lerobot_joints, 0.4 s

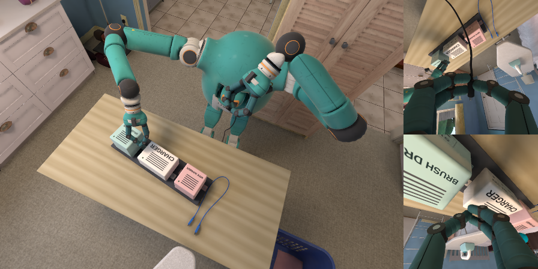R joints 39 99 -13 123 -91 60 110, 480 -326 969, 46 21 -86, -42 91 -1, 0, tips 0 -6 144, 12 2 146, -12 2 146. L joints 122 51 -37 119 -88 98 134, 391 -7 1239, 51 -43 -75, 78 60 18, 4, tips 0 12 130, 12 -9 130, -12 -11 131. Torso joints 432. Base. Camera 774 -21 1752, -47 -8 -88, -29 95 7
{"right_j1.pos": 38.7, "right_j2.pos": 98.8, "right_j3.pos": -13.5, "right_j4.pos": 123.2, "right_j5.pos": -91.1, "right_j6.pos": 60.1, "right_j7.pos": 109.8, "right_grip.pos": 0, "right_thumb_x.pos": 0.0, "right_thumb_y.pos": -5.8, "right_thumb_z.pos": 144.4, "right_index_x.pos": 11.5, "right_index_y.pos": 2.5, "right_index_z.pos": 146.2, "right_middle_x.pos": -11.5, "right_middle_y.pos": 2.5, "right_middle_z.pos": 146.2, "left_j1.pos": 121.5, "left_j2.pos": 50.8, "left_j3.pos": -36.8, "left_j4.pos": 119.1, "left_j5.pos": -87.7, "left_j6.pos": 98.3, "left_j7.pos": 133.6, "left_grip.pos": 4, "left_thumb_x.pos": 0.0, "left_thumb_y.pos": 11.8, "left_thumb_z.pos": 129.5, "left_index_x.pos": 11.5, "left_index_y.pos": -8.7, "left_index_z.pos": 130.4, "left_middle_x.pos": -11.5, "left_middle_y.pos": -10.7, "left_middle_z.pos": 130.9, "t1.pos": 432.4, "forward.pos": 0.0, "left.pos": 0.0, "turn_left.pos": 0.0}

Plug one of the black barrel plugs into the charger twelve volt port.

{"right_j1.pos": 38.8, "right_j2.pos": 98.6, "right_j3.pos": -13.7, "right_j4.pos": 123.1, "right_j5.pos": -91.2, "right_j6.pos": 60.3, "right_j7.pos": 109.8, "right_grip.pos": 0, "right_thumb_x.pos": 0.0, "right_thumb_y.pos": -5.6, "right_thumb_z.pos": 144.3, "right_index_x.pos": 11.5, "right_index_y.pos": 1.8, "right_index_z.pos": 146.0, "right_middle_x.pos": -11.5, "right_middle_y.pos": 1.8, "right_middle_z.pos": 146.0, "left_j1.pos": 129.2, "left_j2.pos": 60.2, "left_j3.pos": -38.1, "left_j4.pos": 115.2, "left_j5.pos": -87.4, "left_j6.pos": 100.0, "left_j7.pos": 113.1, "left_grip.pos": 0, "left_thumb_x.pos": 0.0, "left_thumb_y.pos": 4.1, "left_thumb_z.pos": 125.3, "left_index_x.pos": 11.5, "left_index_y.pos": -3.8, "left_index_z.pos": 127.6, "left_middle_x.pos": -11.5, "left_middle_y.pos": -4.2, "left_middle_z.pos": 127.4, "t1.pos": 432.6, "forward.pos": 0.0, "left.pos": 0.0, "turn_left.pos": 0.0}
